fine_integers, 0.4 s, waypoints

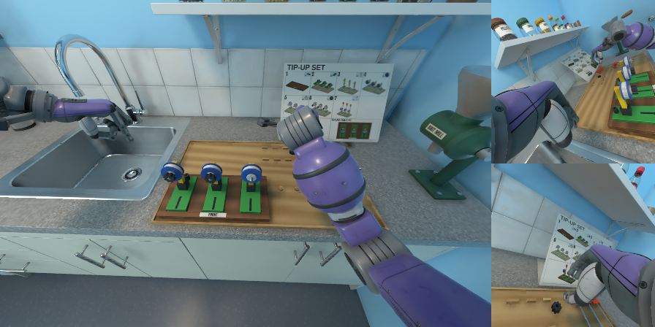R 626 -141 130, 49 -6 -87, 76 -46 46, 34, tips 14 23 124, 24 72 125, 6 71 126, -10 40 66. L 518 334 168, 15 -31 -94, -61 72 -33, 0, tips 21 -44 80, 18 -48 125, 6 -44 74, -10 -40 66. Base. Head 2 44. Camera 162 3 424, 72 3 -69, 4 -100 0
62614,-14068,12984,23794,14185,5720,3359,1450,2269,12430,2366,7152,12523,618,7105,12554,-1021,4043,6558,51783,33353,16774,-10346,28804,-5419,0,2118,-4416,8048,1757,-4776,12456,602,-4379,7421,-1009,-4037,6621,0,0,0,355,7665

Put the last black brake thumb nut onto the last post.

66371,-16466,5241,26999,15452,612,3347,1466,2276,12431,2412,7074,12590,615,7116,12559,-1019,4044,6566,51767,33375,16723,-10351,28812,-5422,0,2161,-4440,8074,1714,-4818,12424,570,-4379,7475,-984,-4053,6592,1,1,-1,354,7664
